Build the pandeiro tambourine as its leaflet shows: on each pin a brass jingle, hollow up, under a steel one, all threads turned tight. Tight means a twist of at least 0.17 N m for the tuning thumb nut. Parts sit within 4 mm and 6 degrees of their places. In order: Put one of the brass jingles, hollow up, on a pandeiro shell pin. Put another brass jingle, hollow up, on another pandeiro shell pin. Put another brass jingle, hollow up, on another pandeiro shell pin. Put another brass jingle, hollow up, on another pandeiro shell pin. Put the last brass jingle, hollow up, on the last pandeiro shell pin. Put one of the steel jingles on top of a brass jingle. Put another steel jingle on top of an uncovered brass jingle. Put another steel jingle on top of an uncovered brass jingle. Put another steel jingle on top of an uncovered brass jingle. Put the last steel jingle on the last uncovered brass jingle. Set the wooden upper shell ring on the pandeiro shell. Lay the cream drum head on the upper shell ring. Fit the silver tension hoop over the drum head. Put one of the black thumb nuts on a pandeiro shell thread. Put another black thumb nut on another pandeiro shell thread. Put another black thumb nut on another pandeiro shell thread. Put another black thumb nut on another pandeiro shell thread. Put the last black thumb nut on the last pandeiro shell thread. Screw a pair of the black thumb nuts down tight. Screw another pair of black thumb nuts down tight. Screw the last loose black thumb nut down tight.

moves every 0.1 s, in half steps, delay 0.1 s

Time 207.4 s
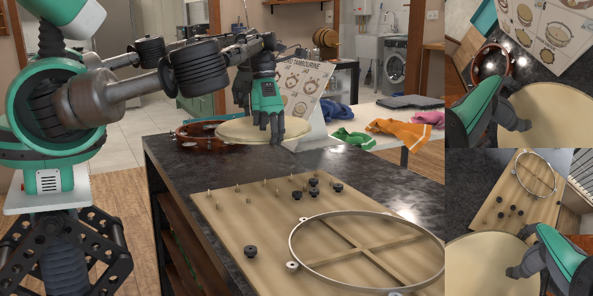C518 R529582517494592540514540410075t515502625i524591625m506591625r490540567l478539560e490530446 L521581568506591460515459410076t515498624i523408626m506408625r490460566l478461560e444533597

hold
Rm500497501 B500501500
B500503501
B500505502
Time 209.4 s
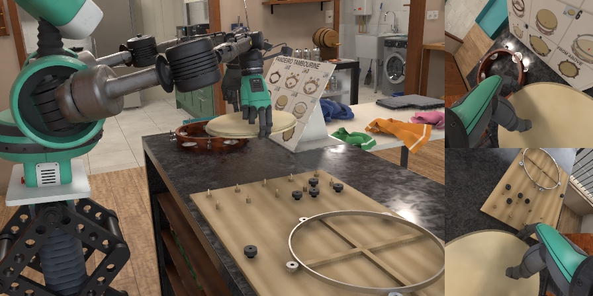C518 R522582534492592539517540410075t515502625i523591625m506592625r490540567l478539560e486530462 L513581585507591460518459410075t515498624i524408625m507408626r490460566l478461560e435533611

hold
Lm500504499 B500501501
Lm499504499 B500502501
Li499506500 B500503501
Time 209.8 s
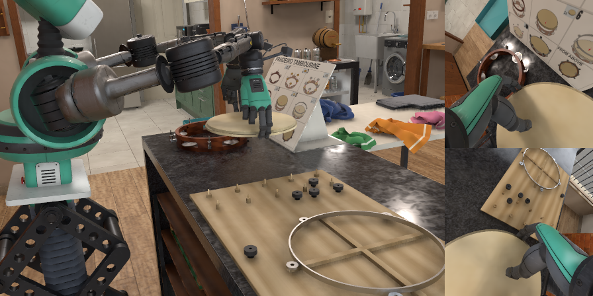C518 R522582535492591540518540410075t515502625i524592626m506592625r490540567l478539560e486530462 L513581585508591460518460410075t515498624i524408626m507408625r490460566l478461560e435533612

Rm499496500 B500503501
Lm500503500 B499504502
Rm500496501 B499505502
B500505502
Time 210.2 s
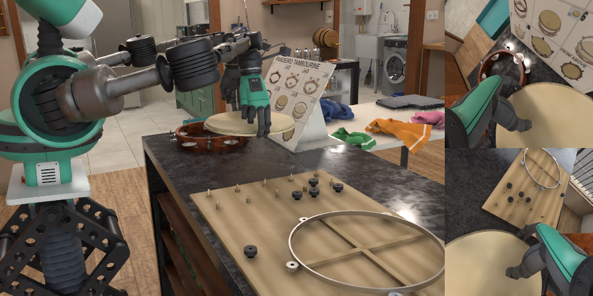C518 R522582537492591540518540410075t515502625i524592626m506592625r490540567l478539560e486530464 L512581587508591460519460410075t515498624i524409625m506409625r490460566l478461560e434533613

B500505502
Lm500502501 B499506502
B499507502
Ri500494500 B500507503
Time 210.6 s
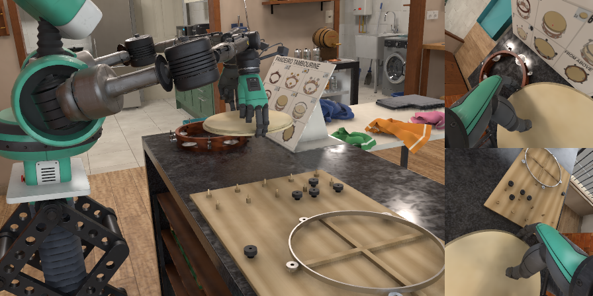C518 R520582540492591539518540410075t515502625i524592626m506592626r490540567l478539560e485530467 L511581590508591460519460411075t515498624i524408625m506408625r490460566l478461560e432533616

B500508503
B499509503
Ri499495500 B499509503
B499508503
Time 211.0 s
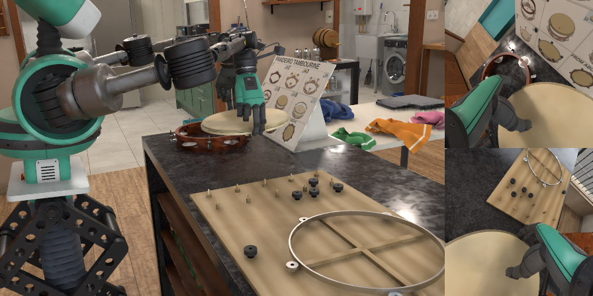C518 R519582544491592539519540411075t515502625i524591625m506592626r490540567l478539560e484530471 L509581595508591460520460411075t515498624i524408625m506408626r490460566l478461560e430533619

Rm500496499 B499509503
B499510504
Lm500504499 B499510504
B499510504
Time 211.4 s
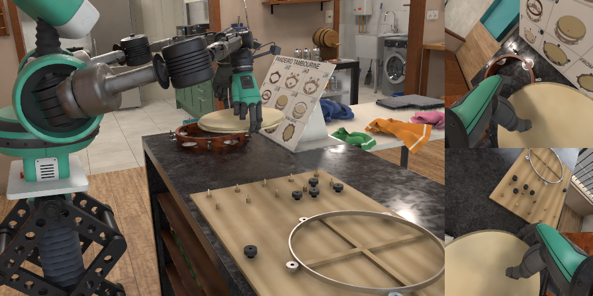C518 R516582549491591539520540411075t515502625i523591625m506591625r490540567l478539560e483530475 L506581599509591461521460411075t515498624i524408625m506408626r490460566l478461560e427533623

B500511504
Ri500495501 Lm501503500 B500511504
B499511504
Ri500495501m500497501 B499511504
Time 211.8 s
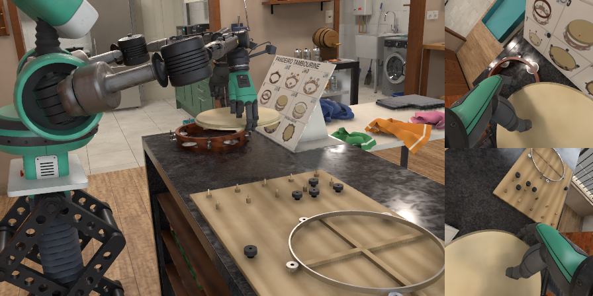C518 R514582555490592539521540411075t515502625i524592625m506592625r490540567l478539560e481530480 L503581605509591461522460411075t515498624i524408625m507408625r490460566l478461560e424533628

B499511504
Li499506501 B499511504
Lm500503500 B499511504
Rm500496500 B499511504
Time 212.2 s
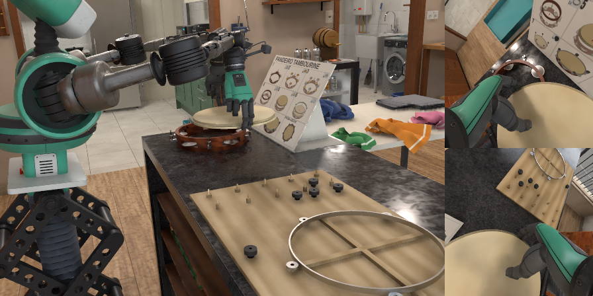C518 R511582561490591539522540411075t515502625i524592626m506592626r490540567l478539560e480530486 L500581611510591461523460411075t515498624i524408625m507408625r490460566l478461560e421533632

B499511504
Lm499503501 B499510504
B499510504
B499511504
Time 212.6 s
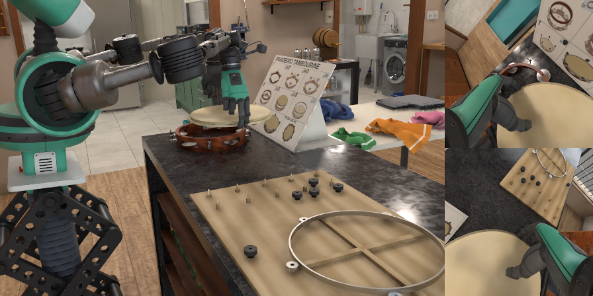C518 R509582566490592539523540412075t515502625i524592626m506592626r490540567l478539560e478530491 L496581616510591461524459412075t515498624i523408626m506408625r490460566l478461560e417533637

Ri500494500 B499511504
Li500506500 B499510504
Rm500496499 B499509504
Lm500504499 B499509503
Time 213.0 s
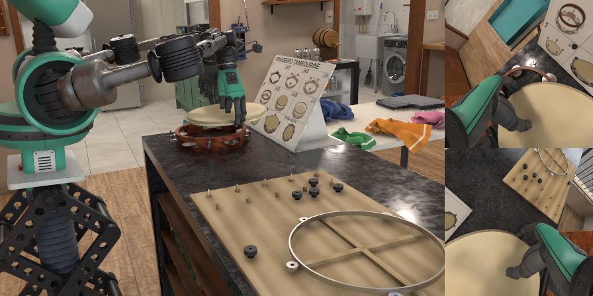C518 R506582572489592539525540412075t515502625i524592625m506592626r490540567l478539560e476530496 L493581622511591461525459412075t515498624i523408625m506408626r490460566l478461560e414533641

B500509503
Rm500496500 Lm501503499 B500509503
B499508503
B499508503
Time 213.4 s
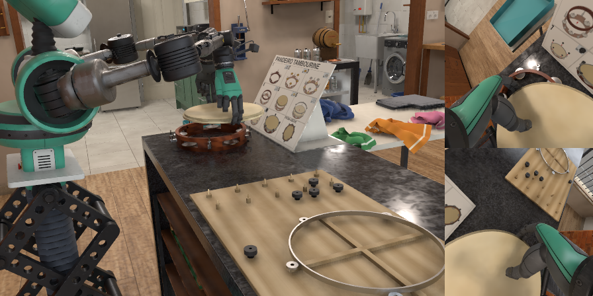C518 R504582576489592539525540412075t515502625i524592625m506592625r490540567l478539560e475530501 L491581626511591461526460412075t515498624i524408625m506408625r490460566l478461560e411533645

Lm500503500 B499507503
B499507503
B500506502
Lm500503501 B500506502
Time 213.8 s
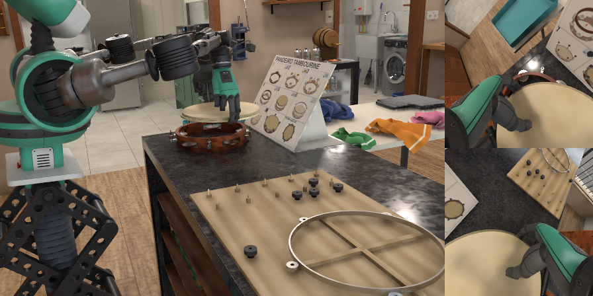C518 R502582580488591539526540412075t515502625i524591625m506592625r490540567l478539560e473530504 L488581630511591461527460413075t515498624i524408625m507408625r490460566l478461560e408533648

Ri499495501 B500505502
Rm500497501 Li500506501 B500505502
B500504501
B499503501
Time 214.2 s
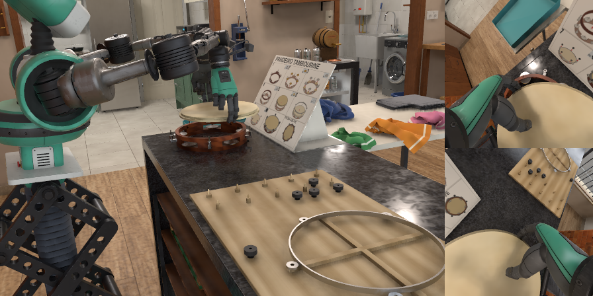C518 R501582583488592539527540412075t515502625i523592626m506592625r490540567l478539560e473530507 L487581632512591461527460413075t515498624i524408625m507408626r490460566l478461560e406533651

Ri500495500 B499502501
B500502501
hold
Li499506500m500504499 B500501500
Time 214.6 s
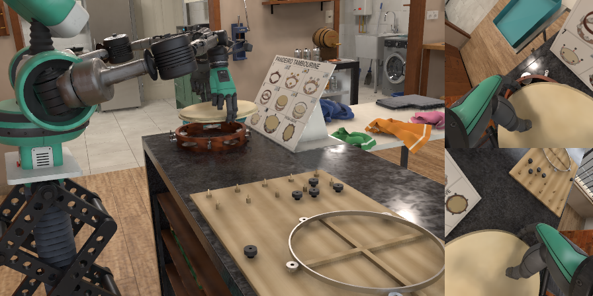C518 R500582584488591539527540413075t515502625i524592625m506592626r490540567l478539560e472530508 L486581633512591461527460413075t515498624i524408626m507408626r490460566l478461560e405533651

hold
Rm500495499 Lm499503499 B500502501
Ri500494500 B500503502
B499505502
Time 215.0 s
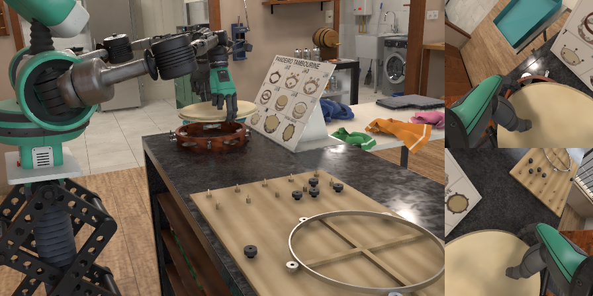C518 R500582585488591539527540413075t515502625i524592625m506592625r490540567l478539560e472530509 L486581634512592461528460413075t515498624i524408625m506408625r490460566l478461560e405533652

Lm500503500 B499506502
B500507502
Ri499495501m500497500 Lm500503501 B500508503
B499509504
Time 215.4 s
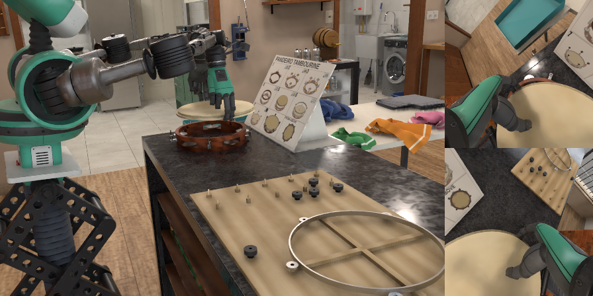C518 R498582588488592538528540413074t515502625i524591625m506591625r490540567l478539560e471530511 L483581637512591461528460413075t515498624i524408625m506408625r490460566l478461560e403533654

Lm501503501 B499510504
Ri500495501 B499510504
B499510503
B499510503
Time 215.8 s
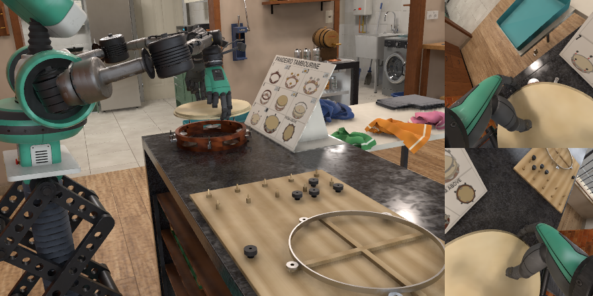C518 R495582593487592538529540413075t515502625i524592626m506592625r490540567l478539560e469530516 L480581642512591461529459413075t515498624i524408625m507408626r490460566l479461560e400533658

Lm500503500 B499510504
Rm500497501 B499509504
B500508503
Ri499495500 Lm500503499 B500506502
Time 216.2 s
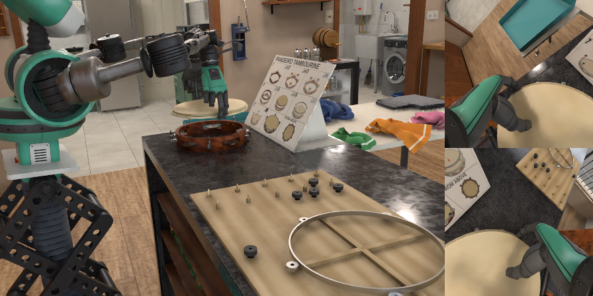C518 R493582598487592538529540413075t515502625i524592626m506592626r490540567l478539560e467530521 L477581647513591462530459414075t515498624i524408625m507408626r490460566l478461560e396533662

B500505501
Rm500496500 B499503501
Lm500503500
Ri500494500 B500503502
